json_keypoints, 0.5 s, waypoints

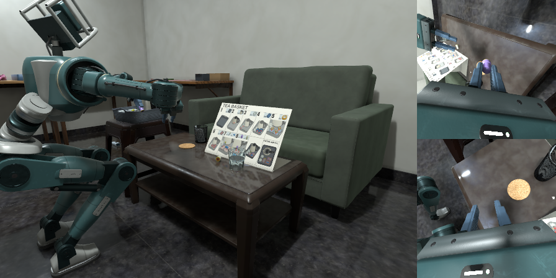R 451 -162 590, 18 59 -79, 95 -30 0, 36. L 428 71 644, 2 -64 -76, -1 76 -64, 18. Base. Camera -271 -1166 817, 69 67 -26, 70 -72 -1
{"right": {"points": [429.8, -232.7, 684.9, 424.7, -153.9, 590.3, 478.1, -170.5, 590.1]}, "left": {"points": [425.8, 147.9, 735.8, 427.8, 85.1, 631.9, 428.3, 56.1, 656.2]}, "base": [0.0, 0.0, 0.000]}

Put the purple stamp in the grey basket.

{"right": {"points": [478.1, -316.9, 642.1, 479.9, -271.4, 527.6, 521.8, -308.5, 527.2]}, "left": {"points": [497.2, 240.1, 761.2, 501.9, 213.9, 642.8, 507.5, 180.4, 656.0]}}
